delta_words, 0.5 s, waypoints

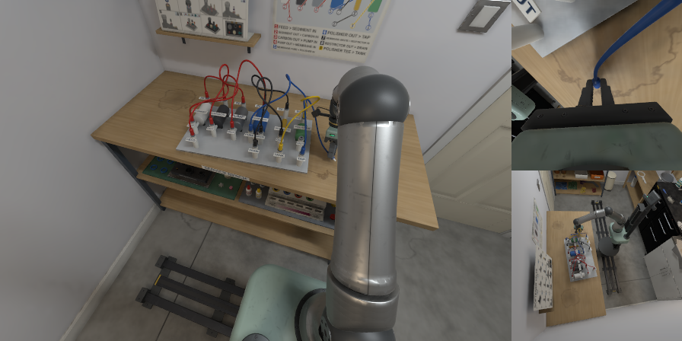R 293 581 508, 6 96 -26, 57 18 80, 13. Base. Camera 1421, 0 80 59, 100 0 0

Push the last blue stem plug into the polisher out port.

R left 38 up 168 near 21 tipaway 21 cw 5 tipleft 21 close 13 B500500500
